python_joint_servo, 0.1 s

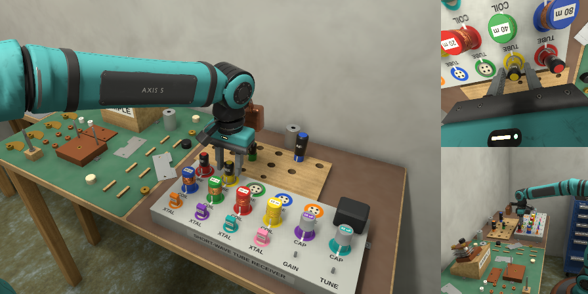R joints 7 -2 110 0 72 -24, 620 -72 87, 0 0 -100, -30 96 0, 39. Camera 187 -498 598, 55 58 -59, 72 -69 -1
arm.servo_j([0.127, -0.034, 1.913, -0.004, 1.263, -0.426])
arm.gripper.move(0.039)

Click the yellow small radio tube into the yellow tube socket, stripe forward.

arm.servo_j([0.127, -0.033, 1.912, -0.003, 1.263, -0.427])
